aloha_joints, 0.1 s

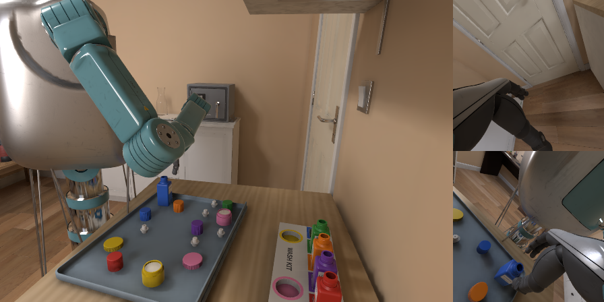R joints 29 34 -52 119 79 -100 -80, 230 -118 122, 0 0 -100, -85 52 0, 57, tips 15 11 124, 21 83 125, 4 82 125. L joints -25 51 -4 117 21 -44 35, 336 368 44, 0 0 -100, -100 0 0, 96, tips 15 12 123, 21 -106 124, 4 -106 125. Torso joints 382. Base. Camera 111 -915 419, 37 89 -28, 93 -38 2
[-0.429, 0.899, -0.075, 2.046, 0.366, -0.776, 0.607, 1.00, 0.015, 0.012, 0.123, 0.021, -0.106, 0.124, 0.004, -0.106, 0.125, 0.515, 0.596, -0.915, 2.078, 1.384, -1.740, -1.398, 0.59, 0.015, 0.011, 0.124, 0.021, 0.083, 0.125, 0.004, 0.082, 0.125, 0.382, 0.000, 0.000, 0.000]

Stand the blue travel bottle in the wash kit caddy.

[-0.430, 0.899, -0.075, 2.045, 0.367, -0.775, 0.607, 1.00, 0.015, 0.012, 0.123, 0.021, -0.106, 0.124, 0.004, -0.106, 0.125, 0.511, 0.596, -0.916, 2.070, 1.380, -1.733, -1.405, 0.60, 0.015, 0.011, 0.124, 0.021, 0.083, 0.125, 0.004, 0.083, 0.125, 0.382, 0.000, 0.000, 0.000]
